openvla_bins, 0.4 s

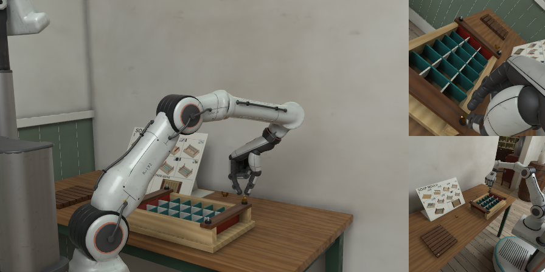R 135 180 1503, -1 98 18, -89 -9 45, 0, tips 21 56 176, 30 82 177, 1 61 102, -15 58 91, -31 56 82. Base. Camera 558, -2 -99 -16

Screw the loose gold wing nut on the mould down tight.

128 130 129 128 128 128 0 127 122 129 127 134 130 127 128 131 128 127 132 128 127 131 128 128 128
